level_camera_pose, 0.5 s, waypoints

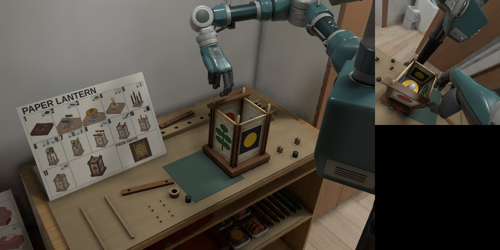R 105 602 1047, -2 100 -1, 50 0 -87, 34, tips 15 23 124, 24 71 125, 7 71 125, -10 41 65, -21 39 59. Base. Camera 881, 0 58 82, 100 0 0
R526651512498600499550500413034t500500500i500500500m500500500r500500500l500500500 B500500500

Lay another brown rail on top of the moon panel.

R498651489499600500543500410034m500499500r500499501
